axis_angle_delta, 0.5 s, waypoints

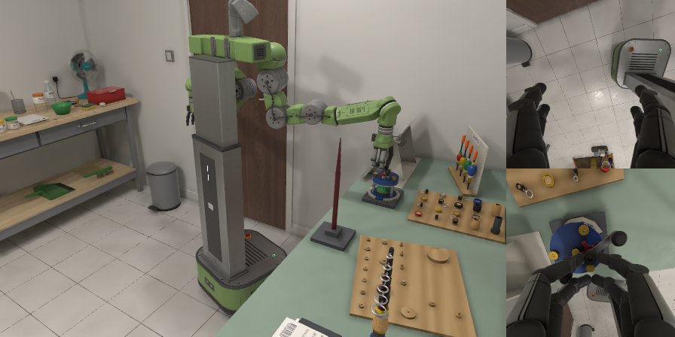R 288 -662 161, 0 0 -100, -99 -17 0, 15, tips 18 -16 146, 18 15 146, -18 8 144, -18 -6 143. L 36 471 124, 0 0 -100, 0 -100 0, 126, tips 18 74 147, 18 -74 147, -18 -74 147, -18 74 147. Base. Camera -1017 -1483 820, 55 73 -41, 79 -61 -3

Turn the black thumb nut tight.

right position: 0.0 0.0 0.0; rotation: 0.04 0.21 0.98 0.1; gripper: 2.2; thumb: 0.0 -0.3 0.0; index: 0.0 0.3 0.0; middle: 0.0 0.4 0.0; ring: 0.0 -0.4 0.0
left position: 0.0 0.0 0.0
base: 0.0 0.0 0.0
